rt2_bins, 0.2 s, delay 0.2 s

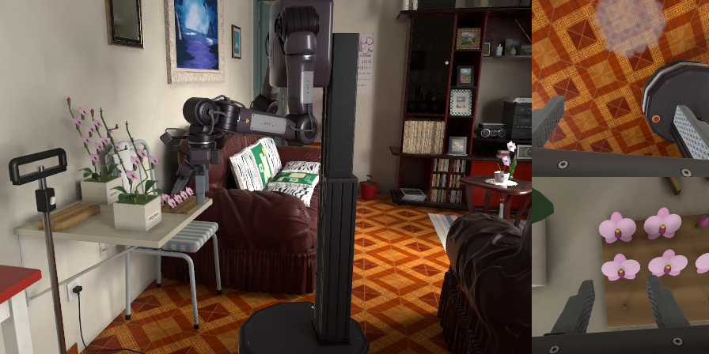R 499 -186 98, 48 -15 -87, -28 -96 0, 52. L 342 439 253, 0 0 -100, 0 -100 0, 110. Base. Camera 246 1493 542, -6 -97 -23, -100 6 0

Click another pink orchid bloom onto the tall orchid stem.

0 128 128 127 128 128 128 136 128 128 128 128 128 128 0 128 128 128
